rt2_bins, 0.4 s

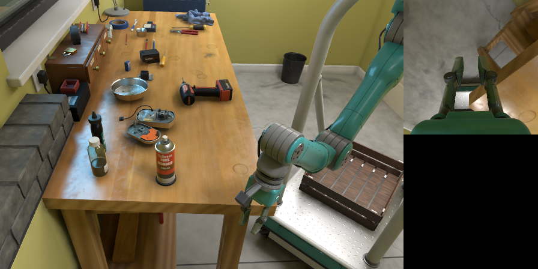R 1019 -67 934, 24 -2 -97, -2 -100 2, 25. Camera 1477 132 1572, -62 -50 -61, -66 75 5

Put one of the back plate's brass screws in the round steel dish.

0 110 78 161 126 87 104 214
